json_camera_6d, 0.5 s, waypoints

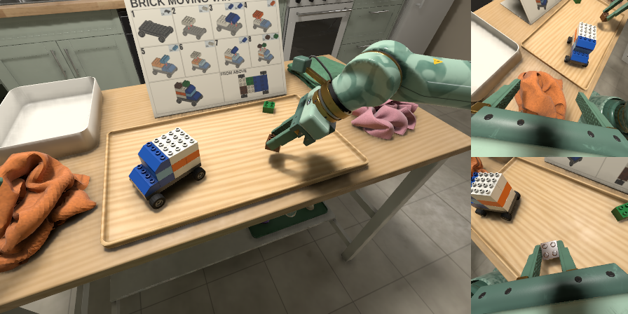R 87 -41 482, -58 39 71, 37 -66 66, 30. L -364 4 321, 44 24 87, 70 51 -50, 110. Base. Head -21 45. Camera 380, 0 -70 -71
{"right": {"position": [0.087, -0.041, 0.482], "rotation": [-0.724, -0.647, -0.238, 0.369, -0.655, 0.660], "gripper": 0.030}, "left": {"position": [-0.364, 0.004, 0.321], "rotation": [0.562, -0.826, -0.053, 0.702, 0.510, -0.497], "gripper": 0.110}, "base": [0.000, 0.000, 0.000], "head": [-0.362, 0.788]}

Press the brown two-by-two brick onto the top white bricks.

{"right": {"position": [-0.008, -0.077, 0.419], "rotation": [-0.632, -0.767, -0.112, 0.588, -0.569, 0.575], "gripper": 0.016}, "left": {"position": [-0.364, 0.005, 0.322], "rotation": [0.562, -0.826, -0.053, 0.702, 0.509, -0.497], "gripper": 0.110}, "base": [0.000, 0.000, 0.000], "head": [-0.363, 0.790]}
